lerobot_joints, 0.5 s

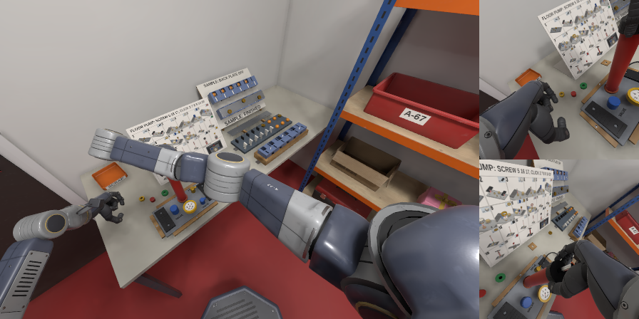R joints -32 79 -61 24 23 -102 104, 585 95 997, 0 0 -100, 57 -82 0, 43, tips 15 17 125, 24 74 126, 6 75 126, -10 40 66, -21 39 60. L joints 76 46 -83 88 57 -54 14, 526 286 892, 1 -34 -94, -100 -3 0, 19, tips 17 -23 106, 17 -71 108, 6 -43 74, -10 -40 66, -21 -39 60. Torso joints 639. Base. Camera 109 -22 1499, 64 -21 -74, -31 -95 0
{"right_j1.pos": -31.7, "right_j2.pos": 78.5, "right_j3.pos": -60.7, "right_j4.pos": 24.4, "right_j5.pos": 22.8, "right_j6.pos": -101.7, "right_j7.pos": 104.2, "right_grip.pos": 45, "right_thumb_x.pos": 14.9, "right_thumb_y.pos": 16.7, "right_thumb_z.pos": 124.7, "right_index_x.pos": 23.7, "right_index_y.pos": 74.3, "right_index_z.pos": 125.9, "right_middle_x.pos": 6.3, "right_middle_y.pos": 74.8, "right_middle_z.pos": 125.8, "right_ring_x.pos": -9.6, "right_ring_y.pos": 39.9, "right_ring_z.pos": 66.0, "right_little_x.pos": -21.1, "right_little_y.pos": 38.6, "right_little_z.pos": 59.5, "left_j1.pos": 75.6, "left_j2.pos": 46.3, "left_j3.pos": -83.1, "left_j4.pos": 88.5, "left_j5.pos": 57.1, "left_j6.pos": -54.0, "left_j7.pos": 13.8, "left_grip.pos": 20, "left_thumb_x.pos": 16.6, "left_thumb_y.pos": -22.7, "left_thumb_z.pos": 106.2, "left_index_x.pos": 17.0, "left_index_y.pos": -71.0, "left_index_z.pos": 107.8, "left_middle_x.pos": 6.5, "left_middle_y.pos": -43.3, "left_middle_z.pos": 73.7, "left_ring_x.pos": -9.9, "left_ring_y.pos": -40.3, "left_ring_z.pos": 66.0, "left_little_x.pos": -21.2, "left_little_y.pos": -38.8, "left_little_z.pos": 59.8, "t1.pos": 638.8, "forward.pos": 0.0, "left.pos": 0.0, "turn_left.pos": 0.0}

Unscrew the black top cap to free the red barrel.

{"right_j1.pos": -16.3, "right_j2.pos": 72.2, "right_j3.pos": -66.2, "right_j4.pos": 53.0, "right_j5.pos": 24.3, "right_j6.pos": -94.0, "right_j7.pos": 84.0, "right_grip.pos": 25, "right_thumb_x.pos": 18.3, "right_thumb_y.pos": 54.1, "right_thumb_z.pos": 112.6, "right_index_x.pos": 21.6, "right_index_y.pos": 55.8, "right_index_z.pos": 120.8, "right_middle_x.pos": 5.3, "right_middle_y.pos": 57.1, "right_middle_z.pos": 119.6, "right_ring_x.pos": -9.5, "right_ring_y.pos": 40.4, "right_ring_z.pos": 62.0, "right_little_x.pos": -20.2, "right_little_y.pos": 39.3, "right_little_z.pos": 55.4, "left_j1.pos": 75.6, "left_j2.pos": 46.3, "left_j3.pos": -83.1, "left_j4.pos": 88.5, "left_j5.pos": 57.1, "left_j6.pos": -54.0, "left_j7.pos": 13.8, "left_grip.pos": 20, "left_thumb_x.pos": 16.2, "left_thumb_y.pos": -21.9, "left_thumb_z.pos": 106.5, "left_index_x.pos": 17.2, "left_index_y.pos": -71.7, "left_index_z.pos": 108.2, "left_middle_x.pos": 6.5, "left_middle_y.pos": -43.3, "left_middle_z.pos": 73.8, "left_ring_x.pos": -9.9, "left_ring_y.pos": -40.1, "left_ring_z.pos": 65.3, "left_little_x.pos": -21.0, "left_little_y.pos": -38.7, "left_little_z.pos": 59.9, "t1.pos": 638.8, "forward.pos": 0.0, "left.pos": 0.0, "turn_left.pos": 0.0}
